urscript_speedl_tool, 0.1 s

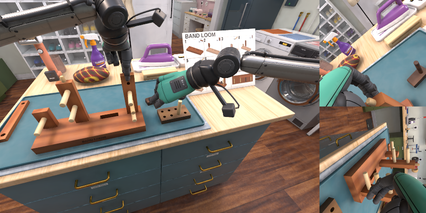R 19 285 367, -18 75 63, -93 8 -36, 31, tips 15 24 124, 24 70 125, 6 70 126, -10 40 66, -22 39 60. L -106 218 420, 1 100 0, 27 0 -96, 13, tips 14 -31 124, 22 -59 125, 8 -59 125, -10 -43 56, -22 -42 51. Base. Head -4 33. Camera 418, 1 65 76, 100 -1 0

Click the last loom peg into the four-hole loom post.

speedl(in_tool([-0.016, -0.098, 0.029, -0.16, 0.97, 0.08]), a=5) # right
rq_move(172) # right
set_thumb([0.000, 0.000, 0.000]) # right
set_index([0.000, 0.000, 0.000]) # right
set_middle([0.000, 0.000, 0.000]) # right
set_ring([0.000, 0.000, 0.000]) # right
set_little([0.000, 0.000, 0.000]) # right
speedl(in_tool([0.000, 0.000, 0.000, 0.00, 0.00, 0.00]), a=5) # left
rq_move(254) # left
set_thumb([0.000, 0.000, 0.000]) # left
set_index([0.000, 0.000, 0.000]) # left
set_middle([0.000, 0.000, 0.000]) # left
set_ring([0.000, 0.000, 0.000]) # left
set_little([0.000, 0.000, 0.000]) # left
set_base([0.000, 0.000, 0.00])
set_head([0.00, 0.00])
